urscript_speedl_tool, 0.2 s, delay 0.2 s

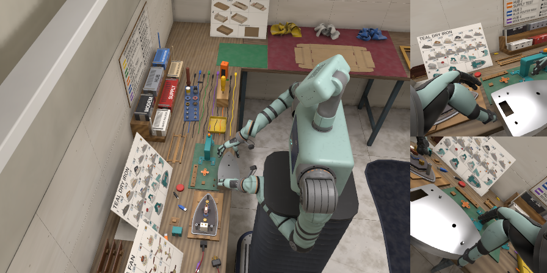R 101 1418 1158, -6 99 -13, -100 -6 4, 81, tips 12 -9 104, 20 88 105, 5 87 105. L 89 1375 959, -6 83 55, 100 6 2, 63, tips 14 -2 105, 21 -77 106, 6 -77 105. Base. Camera 1487, -1 74 67, 100 1 0

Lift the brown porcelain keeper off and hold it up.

speedl(in_tool([0.137, 0.078, -0.096, 0.03, -0.19, 0.07]), a=5) # right
rq_move(0) # right
set_thumb([0.000, 0.000, 0.000]) # right
set_index([0.000, 0.000, 0.000]) # right
set_middle([0.000, 0.000, 0.000]) # right
speedl(in_tool([-0.105, -0.112, -0.050, -0.11, -0.62, 0.12]), a=5) # left
rq_move(55) # left
set_thumb([0.000, 0.000, 0.000]) # left
set_index([0.000, 0.000, 0.000]) # left
set_middle([0.000, 0.000, 0.000]) # left
set_base([0.000, 0.000, 0.00])
